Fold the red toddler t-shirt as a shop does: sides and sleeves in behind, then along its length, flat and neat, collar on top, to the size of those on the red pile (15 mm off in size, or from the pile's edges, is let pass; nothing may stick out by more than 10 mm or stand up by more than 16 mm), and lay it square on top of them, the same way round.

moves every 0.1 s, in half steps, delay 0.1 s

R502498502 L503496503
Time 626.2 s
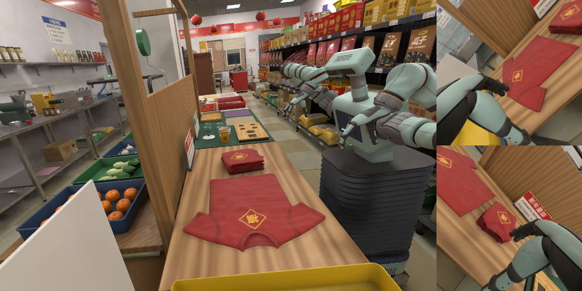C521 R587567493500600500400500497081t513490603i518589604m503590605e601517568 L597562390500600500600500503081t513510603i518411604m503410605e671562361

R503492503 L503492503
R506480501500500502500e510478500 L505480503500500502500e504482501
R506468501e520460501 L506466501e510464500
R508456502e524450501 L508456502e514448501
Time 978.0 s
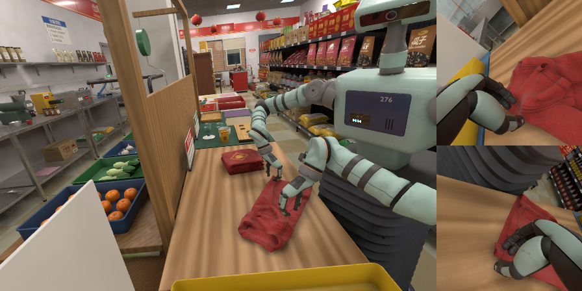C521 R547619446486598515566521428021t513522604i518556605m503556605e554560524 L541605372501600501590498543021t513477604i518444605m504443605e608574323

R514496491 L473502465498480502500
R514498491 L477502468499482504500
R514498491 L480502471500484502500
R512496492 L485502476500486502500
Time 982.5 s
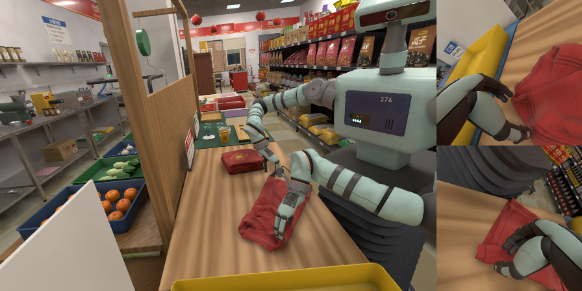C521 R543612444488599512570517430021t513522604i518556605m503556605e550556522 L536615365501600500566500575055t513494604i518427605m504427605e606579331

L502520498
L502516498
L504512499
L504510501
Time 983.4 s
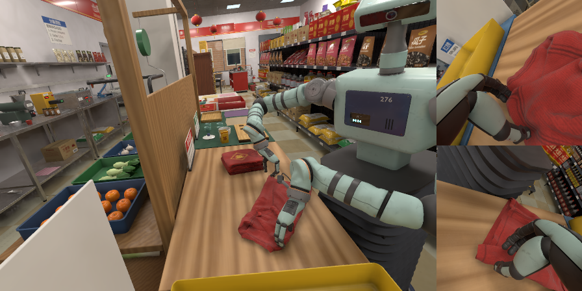C521 R543612444488599512570517430021t513522604i518556605m503556605e550556522 L536620365501600500566500575054t513494604i518427605m504427605e607580332

L502474498
L504470501502498502500e495490497
L512472509
L521478517500500500500
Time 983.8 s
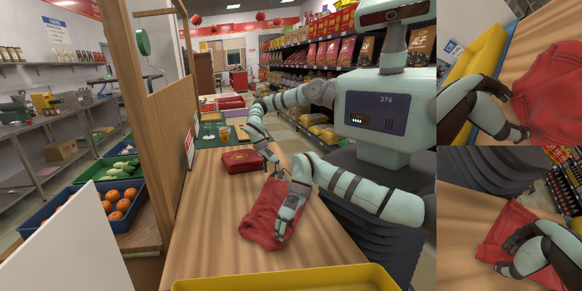C521 R543612444488599512570517430021t513522604i518556605m503556605e550556522 L537614365499600500566500575054t513494604i518427605m504427605e607579331

L524496522
L522514521
L515522514
L507524504
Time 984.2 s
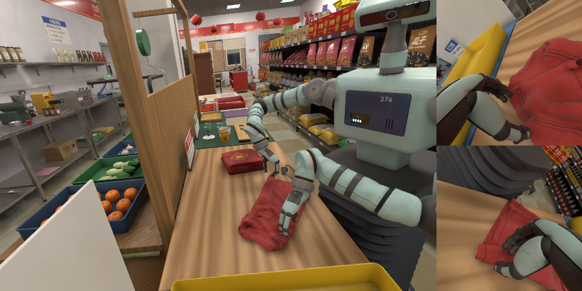C521 R543612444488599512570517430021t513522604i518556605m503556605e550556522 L541617370499600500566500575054t513494604i518427605m504427605e608583333

L504522499
L502516500
L502506500
hold
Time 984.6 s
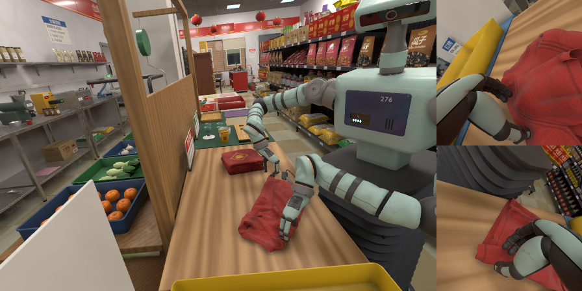C521 R543612444488599512570517430021t513522604i518556605m503556605e550556522 L541620370499600500566500575055t513494604i518427605m504427605e609583334

L502500498
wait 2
L502494498
L502486498
L502476498t500500501i500501501
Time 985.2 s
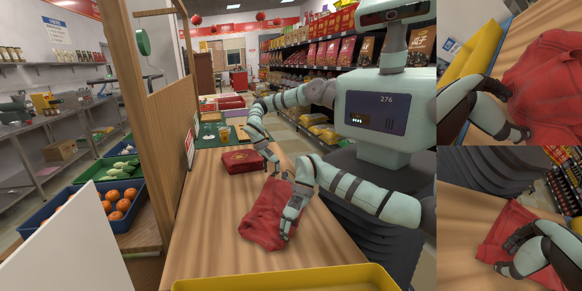C521 R543612444488599512570517430021t513522604i518556605m503556605e550556522 L541620370500600500566500575055t513494604i518427605m504427605e609583333

L504470501500502500500
L507466506500510500500e494488492
L510464510500516500500i500500499e493484486
L515470516500522500500t500500499
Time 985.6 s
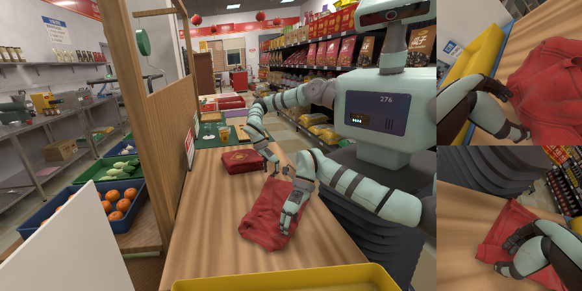C521 R543612444488599512570517430021t513522604i518556605m503556605e550556522 L542614370500600500570500572054t513495605i518428606m504427605e608581332

L518478519500528500500
L518484521500530500500i500499500
L518490521500528498500
L517492516500524498500
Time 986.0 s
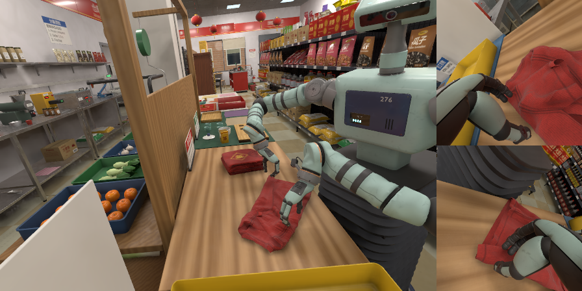C521 R543612444488599512570517430021t513522604i518556605m503556605e550556522 L545610375500600500583500556055t513494604i518427605m504427605e609580328

L517494516500522500500
L513496513502518500500
L510496509502512500500
L507496504500506500500
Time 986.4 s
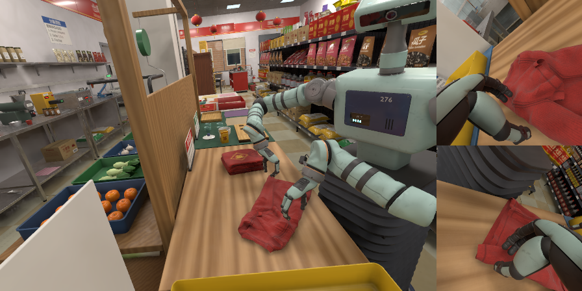C521 R543612444488599512570517430021t513522604i518556605m503556605e550556522 L548609378500600500590500543055t513495604i518427605m504427605e610579326

hold
hold
R500494492t500503500i500497500m500498500 L502498498500504500500t500496500i500504500m500503500
R498490483500502500500t500505500i500495500m500496500 L504498501500510500500t500490500i500509500m500508500
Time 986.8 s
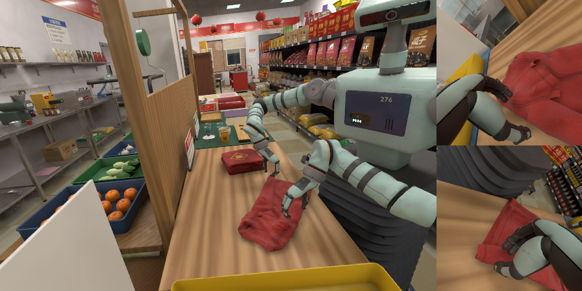C521 R543612444488599512570517430021t513522604i518556605m503556605e550556521 L548609378500600500591500541055t513495604i518427605m504427605e610579326

R496486472498506500500t500505500i500495500 L506496501500516500500t500487500i500513500m500512500
R492484465498506500500t500505500i500495500m500496500 L508498502502520500500t500488500i500512500m500512500
R489484458498506500500t500504500i500495500m500496500 L509498504502524500500t500490500i500512500m500512500
R487482456496508499500t500504500i500495500m500496500 L507498504500524500500t500491500i500505500m500510500
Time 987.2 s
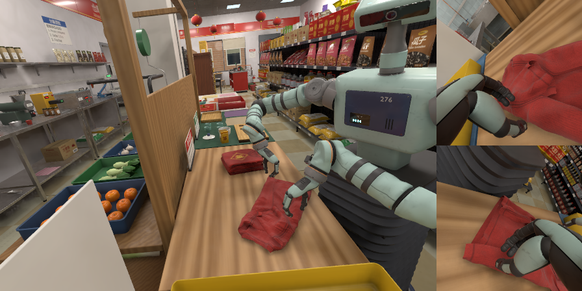C521 R541609438489599512567516428010t513528604i518550605m503552605e546558516 L549609379500600500596500529029t513482604i518441605m504440605e612577323

R486482454497508497500t500504500i500494500m500496500 L505498503500524500500t500495500i500505500m500505500
R484484453498506498500t500505500i500494500m500496500 L503498503500522500500i500504500m500503500
R482484455498506500500t500505500m500496500 L502500500500520500500t500497500
R481484457496508499500t500505500m500496500 L500502500500520500500t500497499i500502499m500502499
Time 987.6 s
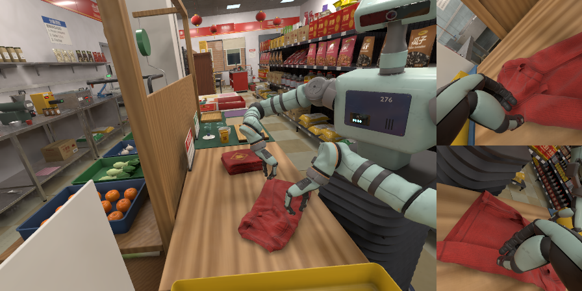C521 R537606426492599511563513424000t513533605i518544606m503546605e541560508 L549610380500600500600500510015t513475604i518448605m504448605e613575320

R481484457496508499500m500496500 L500502500502520500500t500499500i500501500m500501500
R479486456496506499500t500506498i499495498m500499499e485514458 L502502500502520500500t500497499i500503499m500501499
R479488456496506499500m500499499 L500502500500518500500t501491497i500507498m500503499
R480490454496506499500i500496499 L500504500500518500500t500500501i500499500m500500501
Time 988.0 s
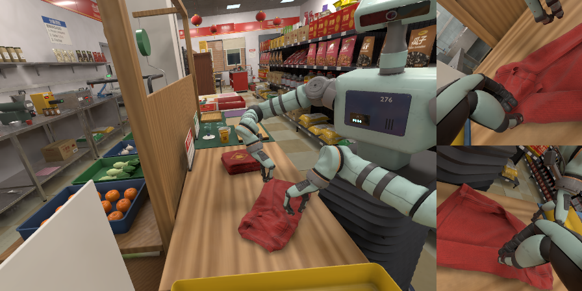C521 R533604418494599509560511420000t512536605i518543606m503543605e538562500 L549611380500600500600500496010t513472604i518450605m504449605e614574317

R480492454498506500500i500496499 L500504500500516500500t500498500i499500500m500501500e502490490
R480496454498508500500 L500504500500514500500t499504502i500496502m500498501
R480496454496508499500m500499500 L500502500500514500500
R480496454496506499500 L500502502502514500500
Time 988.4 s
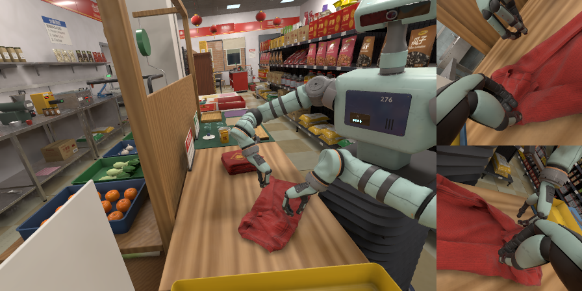C521 R527603406496600507555508417000t512536604i518543606m503543604e535563490 L548612380500600500599500483010t513472604i518449605m504449605e615572315

R480498454496506499500 L500504502502512500500t500501500i500499500
R480498452496508499500 L500504500500512500500
R484498453496508499500 L500504500500510500500
R488498452496506499500 L500504500500510500500
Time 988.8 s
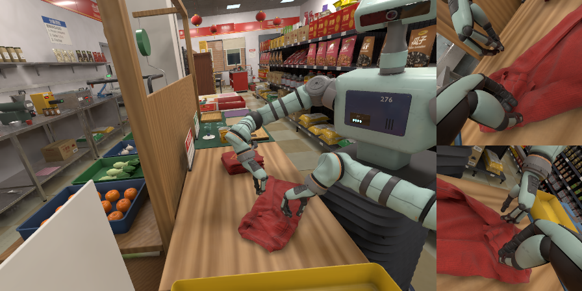C521 R523603397498600505551506414000t512536604i518542606m503543605e534564480 L548613380500600500597500475012t513473604i518448606m504448605e615572315

R492498453498506502500 L502504500500508500500
R497498452498506502500 L502504500500506500500
R501500451496506499500 L500504500500506500500
R505504450496508499500i500497499 L500504500500506500500
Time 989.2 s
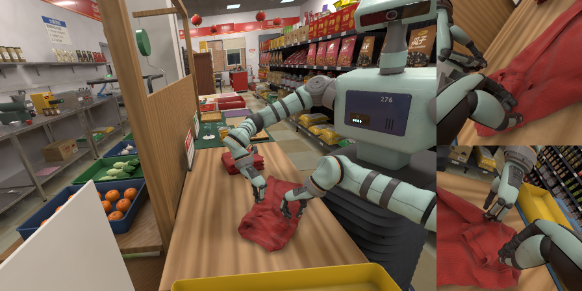C521 R521603386499600503548504412000t512536604i518542606m503543605e534565471 L548615380501600500595499470012t513473604i518448606m504448605e615572314

R506506448496508499500 L502504500500506502500
R506508448496506499500 L502506500
R509510451496504501500 L502506500500504500500
R510512455498504502500 L502504500
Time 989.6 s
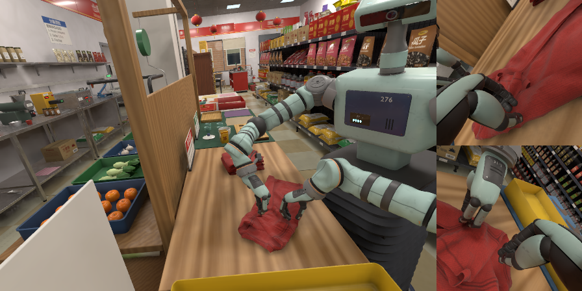C521 R522606375500600501543501410000t512536604i519542606m503543605e535566461 L547617380500600500594500466012t513473604i518448606m504448605e616572314

R515516460 L502504500
R522518466t501504499 L502506502
R529524472 L502504502
R532530479 L502504500
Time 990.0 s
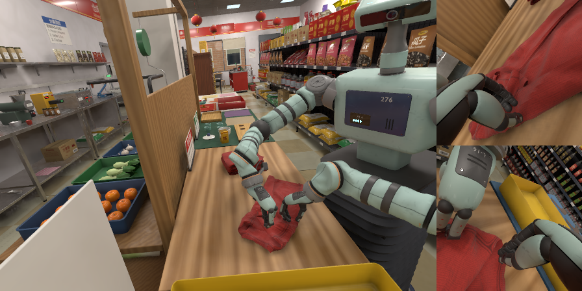C521 R526611366500600501542501409000t512536604i519542606m503543605e537568454 L547619380500600500594500465012t513473604i518448606m504448605e616573315

R521534490 L502504500
R509534498t501503498i499498499 L502502502
R502528502 Lt500501500
R502520502t501504498i499495498 L502500502
